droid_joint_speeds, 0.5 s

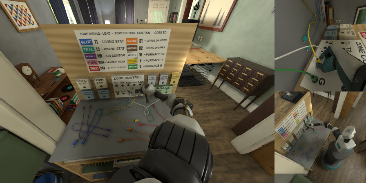R joints -5 61 57 -61 31 58, 446 -639 948, 44 -50 -74, 75 66 0, 1, tips 15 36 124, 16 59 126, 7 45 63, -10 43 56, -22 42 50. Torso joints 440. Base. Head -56 39. Camera 39 -78 1554, 43 -64 -63, -83 -56 0

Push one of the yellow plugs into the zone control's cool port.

[0.22, -0.07, -0.22, -0.09, 0.18, -0.11, 1.00, 0.000, 0.000, 0.000, 0.000, 0.000, 0.000, 0.000, 0.000, 0.000, 0.000, 0.000, 0.000, 0.000, 0.000, 0.000, 0.000, 0.000, 0.000, 0.000, 0.00, 0.00]
